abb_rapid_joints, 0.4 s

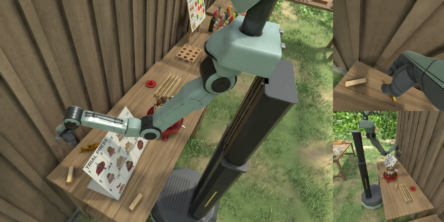R joints -21 30 80 -12 -86 36, 693 218 196, -17 11 -98, 95 -25 -19, 21, tips 19 28 148, 20 85 150, 8 52 89, -13 48 80. Torso joints 785. Base. Camera 106 628 1158, 15 -64 -75, -94 -32 8
MoveAbsJ [-21.0,29.6,79.9,-12.2,-86.4,35.7], vmax, fine, tool0;
g_MoveTo 21.5;
Set_thumb [19.3,28.0,148.5];
Set_index [19.8,84.6,150.2];
Set_middle [7.5,52.4,89.5];
Set_ring [-13.4,48.2,79.5];
Set_torso [784.5];
Set_base [0.0,0.0,0.0];

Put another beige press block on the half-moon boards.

MoveAbsJ [-21.9,30.2,73.3,-5.6,-78.3,22.1], vmax, fine, tool0;
g_MoveTo 21.3;
Set_thumb [19.6,28.0,148.5];
Set_index [19.6,84.3,149.4];
Set_middle [7.4,52.5,89.0];
Set_ring [-13.4,48.1,79.5];
